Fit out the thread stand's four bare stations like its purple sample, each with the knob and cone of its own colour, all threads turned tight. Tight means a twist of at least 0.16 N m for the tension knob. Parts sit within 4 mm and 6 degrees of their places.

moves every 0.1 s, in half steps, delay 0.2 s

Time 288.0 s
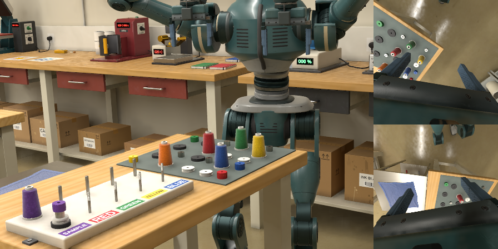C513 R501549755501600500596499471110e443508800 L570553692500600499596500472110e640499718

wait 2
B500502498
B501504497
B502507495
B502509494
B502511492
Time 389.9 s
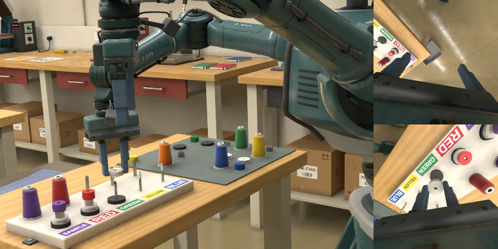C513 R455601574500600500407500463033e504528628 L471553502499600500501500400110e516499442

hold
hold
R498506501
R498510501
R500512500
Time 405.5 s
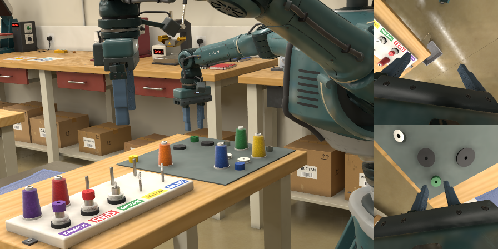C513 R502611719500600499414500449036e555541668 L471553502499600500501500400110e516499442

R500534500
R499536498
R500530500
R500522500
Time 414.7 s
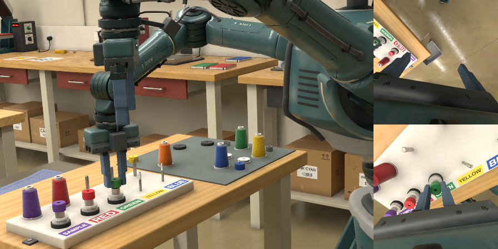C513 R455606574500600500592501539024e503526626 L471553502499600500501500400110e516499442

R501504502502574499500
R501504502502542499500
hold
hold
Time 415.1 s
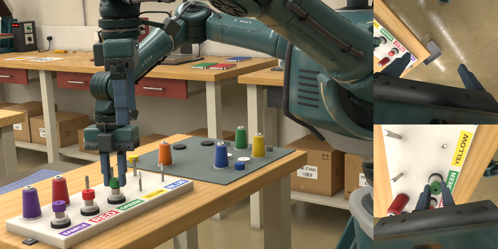C513 R455606574500600500595500470024e503523624 L471553502499600500501500400110e516499442

hold
R500504500500474500510
R500504500500444500509
R499504498500412500500
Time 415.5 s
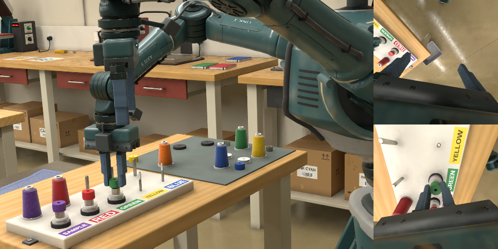C513 R455606574500600500593500463024e503523624 L471553502499600500501500400110e516499442

R499500498500392500500
R502498499500380500500
R500498500500378500500
R500500500500378500500
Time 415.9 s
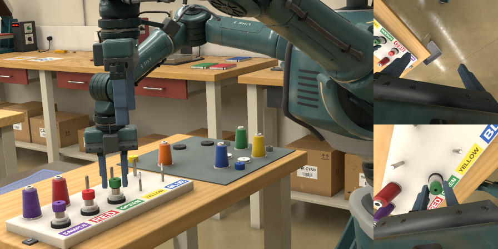C513 R455606574500600500598500518033e503525625 L471553502499600500501500400110e516499442

R500502500501380502500
R502500499500380500500e502502503
R502500499500380500500
R500500500500380500500
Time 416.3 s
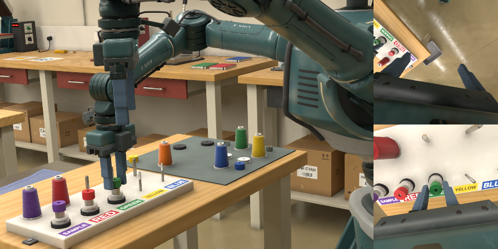C513 R455606574500600500550500587033e503528626 L471553502499600500501500400110e516499442

R501500502500378500500
R501500502500378500500
R500500500498378501500
R500500500498378501500
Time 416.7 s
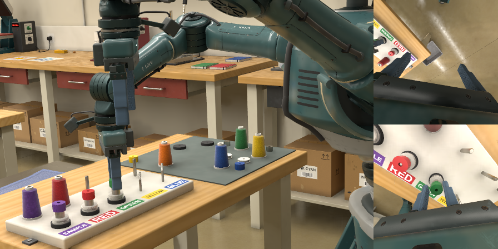C513 R455606574500600500466500594033e503530627 L471553502499600500501500400110e516499442

R501500502500380500500e502502503
R498500501500380500500
R497498499500378500500
R498500501500378500500
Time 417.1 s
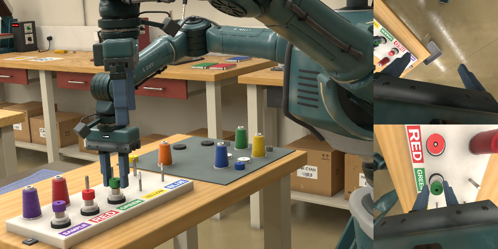C513 R455606574500600500406500535033e503532628 L471553502499600500501500400110e516499442

R498500501500380500500
R500502500500380500500e500500500
R500500500500380500500
R500500500500378500500
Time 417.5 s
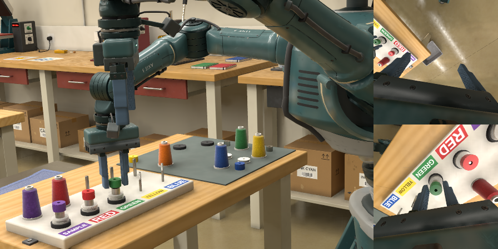C513 R455606574500600500413500451033e503534629 L471553502499600500501500400110e516499442

R500500500500378500500
R498500501500380500500
R497500499501384502500
R499500498501400502500
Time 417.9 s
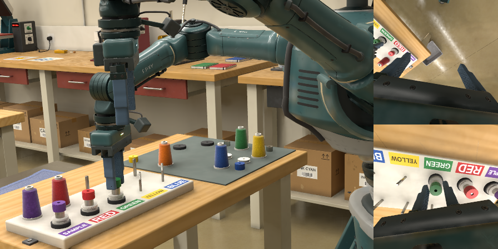C513 R455606574501600500481500402033e503534629 L471553502499600500501500400110e516499442

R502500499500428500468
R500500500500484500500
R500500500500538500500e498494497
R500500500500584500500
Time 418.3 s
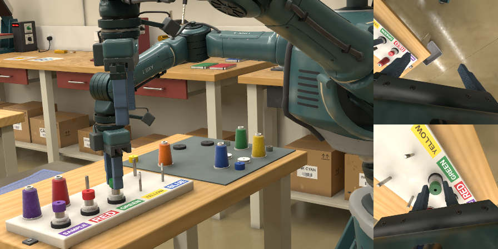C513 R455606574500600500548500412028e503536629 L471553502499600500501500400110e516499442

R500500500500608500500
R500500500500618500500e498494497
R500500500500620500500
R502500499500622500500
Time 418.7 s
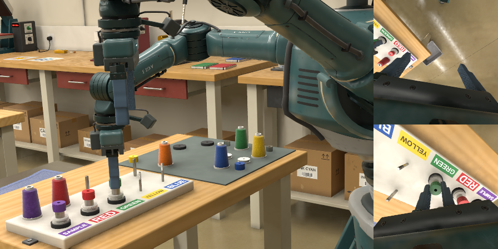C513 R455606574500600500502500400023e503535629 L471553502499600500501500400110e516499442

R502500499500622500500e502490499
R502500499500622500500
R502500499500620500500
R502500499500620500500
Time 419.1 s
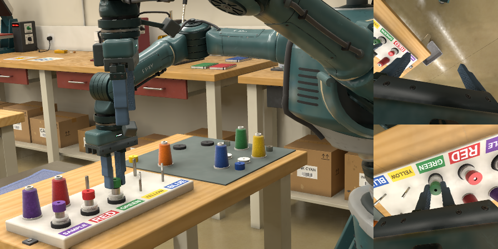C513 R455606574500600500425500434023e503533628 L471554502499600500501500400110e516499442

R502500499499620498500
R503500498500622500500e502486499
R503500498500622500500
R502500496500620500500
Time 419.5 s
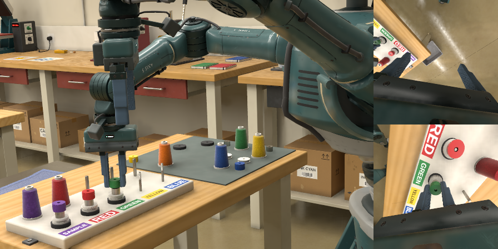C513 R455606574500600500401500514023e503533628 L471553502499600500501500400110e517499442

R502500496500620500500
R501500497500620500500
R501500497500622500500e500488496
R501500497500622500500
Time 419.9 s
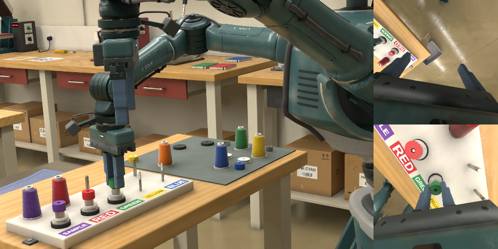C513 R455606574500600500446500584023e503530627 L471553502499600500501500400110e516499442

R501500497500622500500
R501500497500620500500
R501500497500620500500e499488494
R501500497500622500500
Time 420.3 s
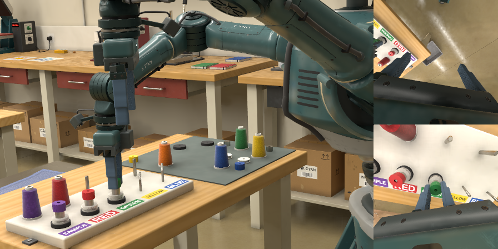C513 R455606574500600500530500595023e503529627 L471553502499600500501500400110e516499442

R499500498500622500500
R499500498500620500500
R500500500500616500500e499484491
R500500500500600500500
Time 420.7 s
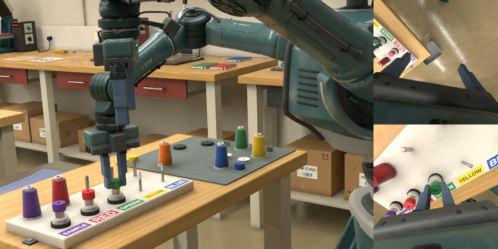C513 R455606574500600500596500529023e503526625 L471553502499600500501500400110e516499442

R500500500500576500500
R500500500500542500500
R500500500500516500500
hold
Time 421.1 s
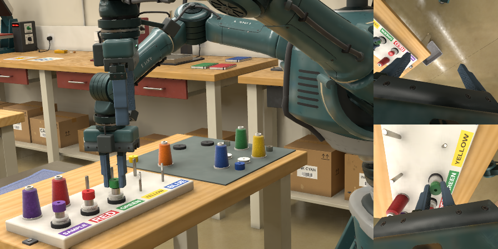C513 R455606574500600500594500466023e503524624 L471553502499600500501500400110e516499442

hold
R500500500500474500510
R500500500500444500509
R500500500500412500500
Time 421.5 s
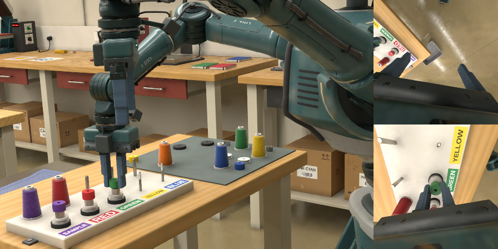C513 R455606574500600500593500463023e503524624 L471553502499600500501500400110e516499442

R500500500500392500500
R500500500500382500500
R502500499500378500500
R502500499500380500500e498508501
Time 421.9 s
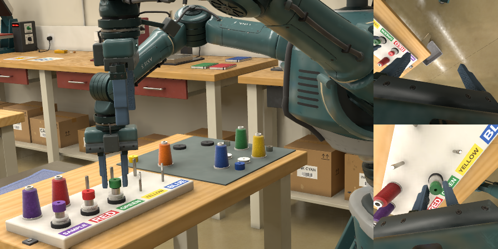C513 R455606574500600500598500519032e503526625 L471553502499600500501500400110e516499442

R502500499500380500500
R500498500500380500500
R501500502500378500500
R501502502500378500500
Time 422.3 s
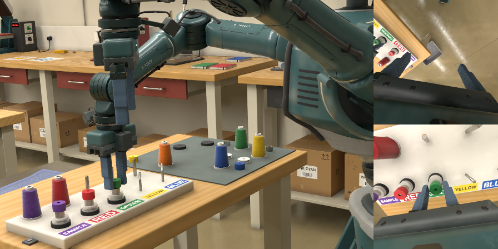C513 R455606574500600500550500587032e503528626 L471553502499600500501500400110e516499442

R500500500500380500500
R500500500500380500500e501502502
R500500500500380500500
R500500500500378500500
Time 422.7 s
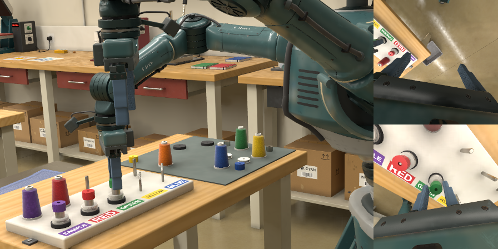C513 R455606574500600500466500594032e503531627 L471553502499600500501500400110e516499442

R498500501500378500500
R499500503500378500500
R498500501498378501500
R500500500500380500500e501500502
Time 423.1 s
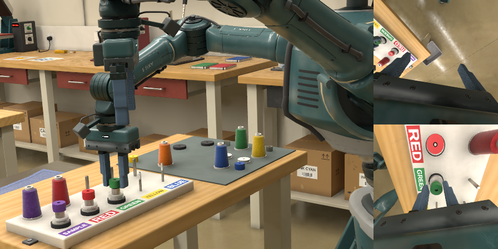C513 R455606574500600500406500535032e503532628 L471553502499600500501500400110e516499442

R500500500500380500500
R499498498500378500500
R500502500500380500500
R498500501500380500500
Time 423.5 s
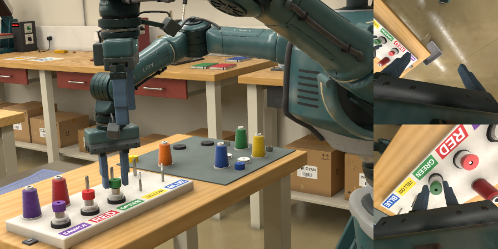C513 R455606574500600500413500451032e503533628 L471553502499600500501500400110e516499442

R498500501500380500500
R499500498500378500500e498500497
R500500500500382500500
R499498498501400502500
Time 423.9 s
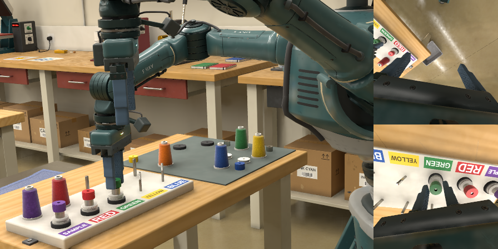C513 R455606574500600500480500402032e503535629 L471553502499600500501500400110e516499442

R500500500501428502468
R500502500500484500500
R500500500499540498500
R500500500500584500500
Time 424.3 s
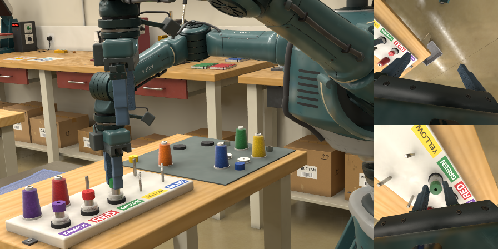C513 R455606574500600500549500413028e503535629 L471553502499600500501500400110e516499442

R500500500500608500500
R500500500500618500500e498492497
R503500501499620498500
R503500501499622498500
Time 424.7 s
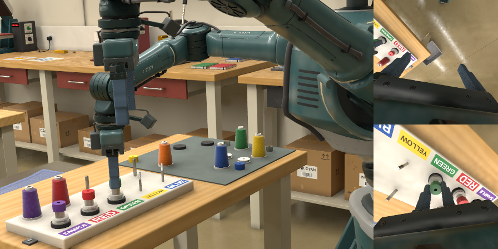C513 R455606574500600500502500400023e503535629 L471553502499600500501500400110e516499442

R502500499500622500500e502490499
R502500499500622500500
R502500499499620498500
R502500499500620500500
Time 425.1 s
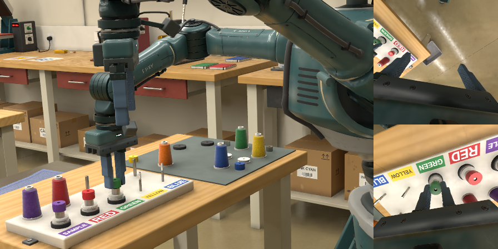C513 R455606574500600500425500433023e503533628 L471554502499600500501500400110e516499442

R503500498500622500500
R503500498500622500500e502486499
R503500498500620500500
R501500497500620500500
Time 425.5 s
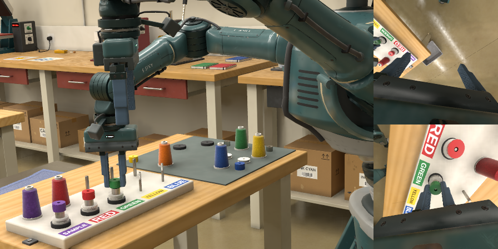C513 R455606574500600500401500514023e503533628 L471553502499600500501500400110e516499442

R501500497500622500500
R501500497500622500500
R501500497500620500500e500488496
R501500497500620500500
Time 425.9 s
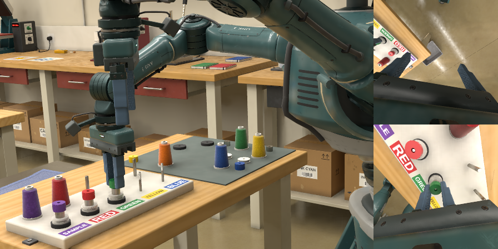C513 R455606574500600500446500584023e503531627 L471553502499600500501500400110e516499442

R501500497500620500500
R501500497500622500500
R499500498500622500500
R499500498500622500500e500482493
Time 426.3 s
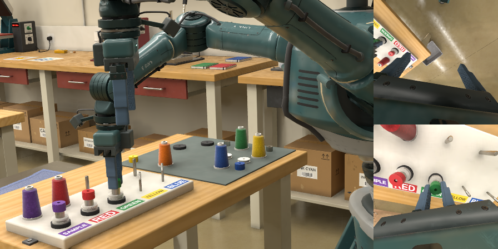C513 R455606574500600500529500596023e503529627 L471553502499600500501500400110e516499442

R499500498500620500500
R500500500500620500500
R500500500500618500500
R500500500500600500500
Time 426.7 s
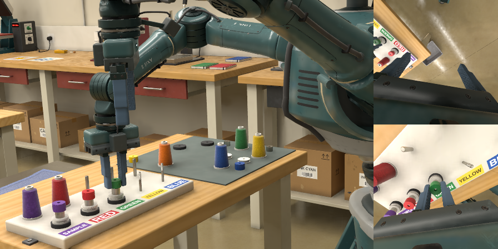C513 R455606574500600500592500540023e503526625 L471553502499600500501500400110e516499442

R500500500500576500500
R500500500500542500500
R500500500500516500500
hold
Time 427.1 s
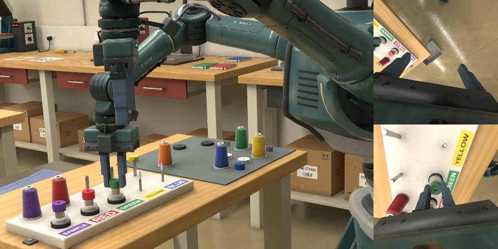C513 R455606574500600500595500470023e503524625 L471553502499600500501500400110e516499442

hold
R500500500500474500510
R500500500500444500509
R500500500500412500500
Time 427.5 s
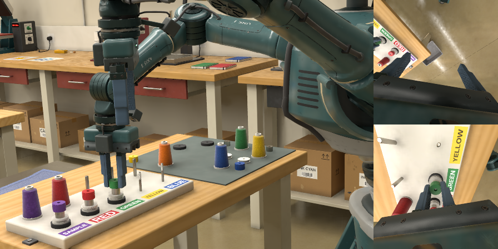C513 R455606574500600500593500463023e503524625 L471553502499600500501500400110e516499442

R501500502500392500500
R502500499500382500500e500508504
R502500499500380500500
R501500497500378500500
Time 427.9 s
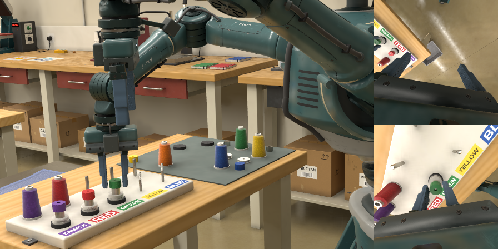C513 R455606574500600500598500519032e503526626 L471553502499600500501500400110e516499442

R500500500500378500500
R500500500500378500500
R501500502500378500500e499508503
R501500502500380500500
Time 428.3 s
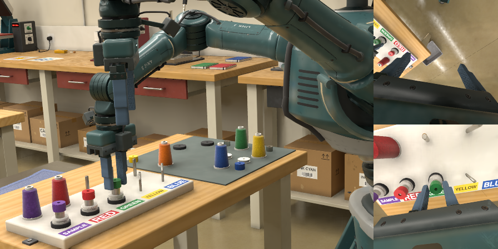C513 R455606574500600500550500587032e503528626 L471553502499600500501500400110e516499442

R500500500498380501500
R500500500498380501500
R500500500500378500500e501504502
R501500502500378500500
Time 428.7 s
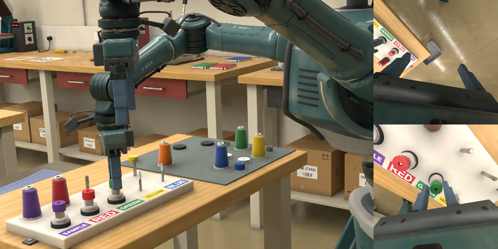C513 R455606574501600500466500594032e503530627 L471553502499600500501500400110e516499442

R498500501500378500500
R498500501500380500500
R498500501500380500500
R500500500500380500500e501502502
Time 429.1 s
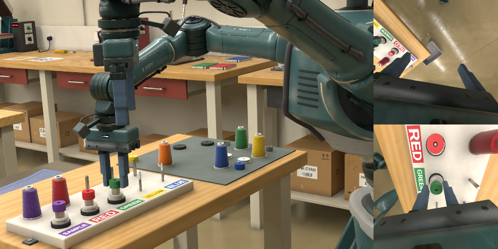C513 R455606574501600500406501535032e503532628 L471553502499600500501500400110e516499442

R500500500500378500500
R500498500500378500500
R500500500500378500500
R498500501500380500500
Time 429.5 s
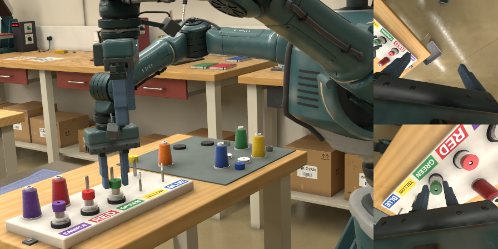C513 R455606574500600500413500451032e503533628 L471553502499600500501500400110e516499442

R498500501500380500500e501502502
R500500500500378500500
R499500498500382500500
R499500498500402500500
